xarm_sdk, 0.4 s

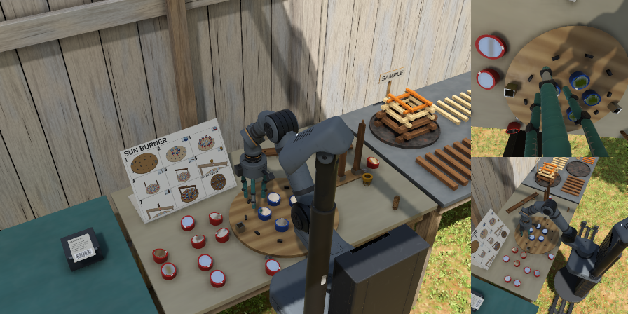R 582 -17 84, -1 0 -100, 84 -55 -1, 64. Base. Camera -670 672 1409, 71 -35 -62, -47 -88 -4
arm.set_servo_cartesian([581.6, -16.7, 84.2, -179.7, 0.1, 56.7])
arm.set_gripper_position(422)
base.move(0.0, 0.0, 0.0)

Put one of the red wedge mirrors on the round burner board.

arm.set_servo_cartesian([605.9, 65.1, 80.2, -179.9, 0.2, 84.0])
arm.set_gripper_position(442)
base.move(0.0, 0.2, 0.0)
